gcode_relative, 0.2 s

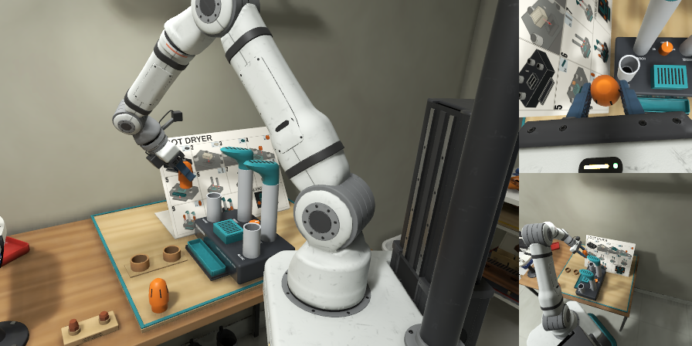R 373 -397 210, -50 -37 -78, -59 81 0, 40. Base. Camera 228 565 574, -6 -94 -35, -100 5 3

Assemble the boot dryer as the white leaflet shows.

G91 G1 X-41.0 Y2.6 Z-5.1 A0.2 B0.0 C-0.5 S30.4
